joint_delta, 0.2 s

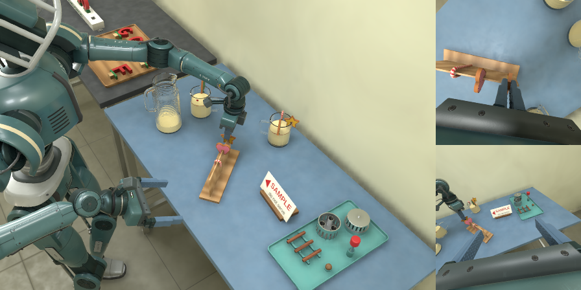R joints 20 96 -23 135 -128 24 44, 461 -270 290, 82 39 -43, 44 -90 1, 110. L joints 81 15 -82 49 -98 95 -161, 585 146 117, -13 3 -99, 25 97 0, 6. Torso joints 488. Base. Camera 626 -911 1176, -5 69 -72, 100 7 0

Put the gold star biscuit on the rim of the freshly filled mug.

R500501499500499499501500 L508502502506503509503494 B500500500
